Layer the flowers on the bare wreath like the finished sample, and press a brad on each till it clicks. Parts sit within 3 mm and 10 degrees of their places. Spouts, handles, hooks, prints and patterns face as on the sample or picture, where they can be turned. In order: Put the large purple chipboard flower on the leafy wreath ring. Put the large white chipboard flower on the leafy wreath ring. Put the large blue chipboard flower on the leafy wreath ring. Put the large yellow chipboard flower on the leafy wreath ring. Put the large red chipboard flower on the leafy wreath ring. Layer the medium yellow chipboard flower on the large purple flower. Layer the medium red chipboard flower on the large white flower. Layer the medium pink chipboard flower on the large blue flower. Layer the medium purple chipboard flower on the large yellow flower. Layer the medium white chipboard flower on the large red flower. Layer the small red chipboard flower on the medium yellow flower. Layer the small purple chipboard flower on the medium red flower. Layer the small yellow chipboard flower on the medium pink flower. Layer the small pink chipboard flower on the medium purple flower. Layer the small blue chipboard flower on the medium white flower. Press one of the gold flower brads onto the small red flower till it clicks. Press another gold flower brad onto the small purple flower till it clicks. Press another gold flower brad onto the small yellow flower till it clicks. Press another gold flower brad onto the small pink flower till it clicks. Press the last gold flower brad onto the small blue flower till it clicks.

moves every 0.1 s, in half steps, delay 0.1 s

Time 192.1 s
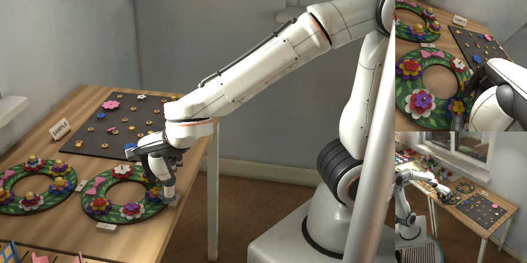C531 R476664458500600500454500589024t524535655i524598656m509561605r486558593l470555584e586551445

R499482506500498500500
R489478523500494500500
R479476541498490499500
R473480551498478499500
R471486555498468499500
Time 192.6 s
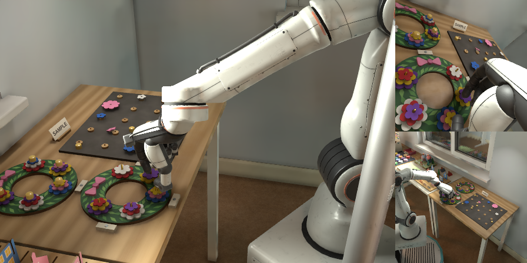C531 R473659464501600499448501586024t524535655i524598656m508561605r486557594l470555584e588551445

R472490553497464501500
R473492551497464501500
R473492551499464502500
R473494551499464502500
R474496549497466501500
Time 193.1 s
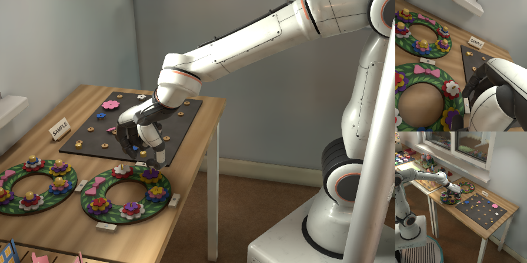C531 R465657478503600497422504563024t524535655i524598656m508561605r486557594l470555584e586551444

R476496546497468501500
R476496546499468502500
R478498545499470502500
R477498544497470501500
R474500545497468501500
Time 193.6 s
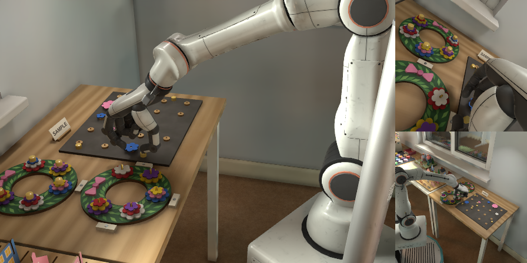C531 R458656490505600496407506537024t524535655i524598656m508561605r486557594l470555584e576551446

R473500547497466501500
R474500549497464501500
R473500551497462501500
R473502551497464501500
R473502551497464501500
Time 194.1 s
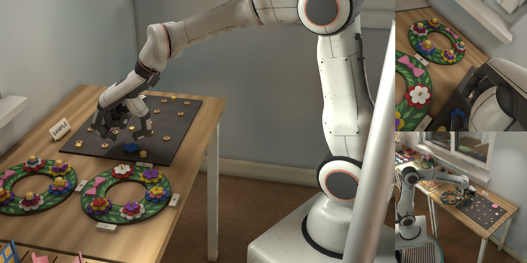C531 R450656504507600495400507503024t524535655i524598656m508561605r486557594l470555584e562554456

R474502549497464501500
R474504549496464500500
R474506549497464498500
R473506551498464499500
R474506549498464499500
